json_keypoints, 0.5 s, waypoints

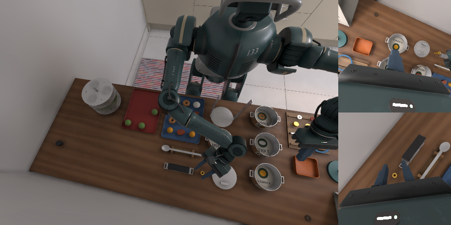R 574 -29 104, 53 -46 -71, -66 -76 0, 36. L 450 291 242, 49 9 -87, 17 -99 0, 0. Base. Camera 605 -121 833, -35 -14 -93, -23 97 -6
{"right": {"points": [510.0, 26.8, 189.0, 592.5, -7.4, 104.2, 555.8, -49.7, 104.0]}, "left": {"points": [390.4, 280.5, 345.4, 451.3, 281.2, 241.5, 447.9, 300.9, 241.6]}, "base": [0.0, 0.0, 0.000]}

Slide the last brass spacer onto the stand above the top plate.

{"right": {"points": [513.9, 44.6, 143.6, 594.6, 6.2, 58.8, 555.5, -33.9, 58.3]}, "left": {"points": [390.4, 280.6, 345.3, 451.3, 281.0, 241.4, 447.9, 301.0, 241.5]}, "base": [0.0, -0.1, 0.000]}
